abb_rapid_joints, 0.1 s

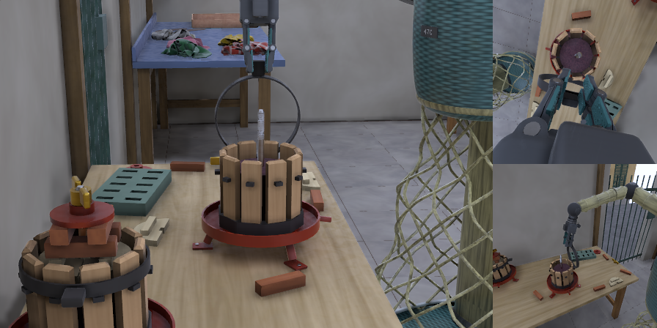R joints 111 28 73 106 -76 -65 8, 707 58 1115, 10 21 -97, 92 -40 1, 27. Torso joints 718. Base. Camera 1421 1436 1363, -42 -86 -29, -90 44 0
MoveAbsJ [110.9,27.6,72.8,105.9,-76.3,-65.3,8.1], vmax, fine, tool0;
g_MoveTo 27.5;
Set_torso [717.6];
Set_base [0.0,0.0,0.0];

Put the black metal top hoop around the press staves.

MoveAbsJ [110.5,22.2,72.7,100.6,-74.6,-69.4,7.7], vmax, fine, tool0;
g_MoveTo 0.3;
Set_torso [718.4];
Set_base [0.1,0.0,0.0];
